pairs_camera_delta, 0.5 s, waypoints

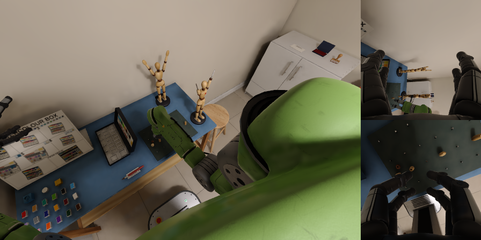R -104 81 859, -3 39 92, 97 -20 12, 25, tips 18 -22 147, 18 18 147, -18 19 147, -18 -18 146. L -549 -14 475, 5 -72 69, 31 -65 -70, 126, tips 19 74 147, 18 -74 146, -18 -74 147, -18 74 147. Base. Head -33 57. Camera 1640, 0 -54 -84

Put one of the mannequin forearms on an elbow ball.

R: position x=-27 y=+50 z=+57 rotation rx=-0.1 ry=-4.2 rz=-5.8 grip=-3 thumb thumb_x=+0 thumb_y=+3 thumb_z=+0 index index_x=+0 index_y=+1 index_z=+0 middle middle_x=+0 middle_y=+1 middle_z=+0 ring ring_x=+0 ring_y=-1 ring_z=+0 | L: position x=+0 y=+0 z=+1 thumb thumb_x=+0 thumb_y=+1 thumb_z=+0 middle middle_x=+0 middle_y=+0 middle_z=+0 ring ring_x=+0 ring_y=+0 ring_z=+0 | base forward=+0 left=+0 turn_left=+0.0 | head pan=+0.1 tilt=+0.0
